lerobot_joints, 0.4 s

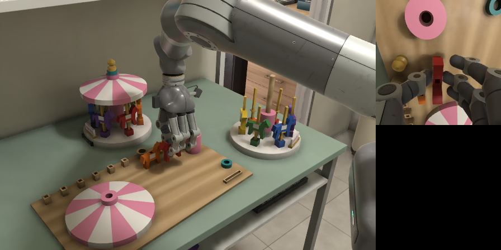R joints -10 66 -58 87 38 85 124, 602 -228 75, -5 15 -99, -85 52 13, 12, tips 0 -20 176, 30 27 178, 0 15 178, -30 27 178. Torso joints 830. Base. Camera 273 569 635, 29 -82 -50, -94 -34 1
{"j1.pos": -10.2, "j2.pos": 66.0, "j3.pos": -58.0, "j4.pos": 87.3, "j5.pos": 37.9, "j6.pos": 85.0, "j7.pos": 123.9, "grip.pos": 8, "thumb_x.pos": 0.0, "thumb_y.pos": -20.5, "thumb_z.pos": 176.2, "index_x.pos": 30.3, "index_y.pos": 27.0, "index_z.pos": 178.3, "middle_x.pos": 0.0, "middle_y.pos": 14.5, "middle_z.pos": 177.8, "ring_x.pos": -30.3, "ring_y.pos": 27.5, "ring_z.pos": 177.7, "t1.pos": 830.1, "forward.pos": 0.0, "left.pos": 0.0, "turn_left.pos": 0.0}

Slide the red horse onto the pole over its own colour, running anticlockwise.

{"j1.pos": -7.7, "j2.pos": 57.0, "j3.pos": -56.4, "j4.pos": 89.5, "j5.pos": 29.3, "j6.pos": 84.6, "j7.pos": 105.7, "grip.pos": 0, "thumb_x.pos": 0.0, "thumb_y.pos": -15.0, "thumb_z.pos": 174.6, "index_x.pos": 30.3, "index_y.pos": 27.4, "index_z.pos": 178.6, "middle_x.pos": 0.0, "middle_y.pos": 8.0, "middle_z.pos": 175.5, "ring_x.pos": -30.3, "ring_y.pos": 27.1, "ring_z.pos": 177.9, "t1.pos": 830.2, "forward.pos": 0.0, "left.pos": 0.0, "turn_left.pos": 0.0}
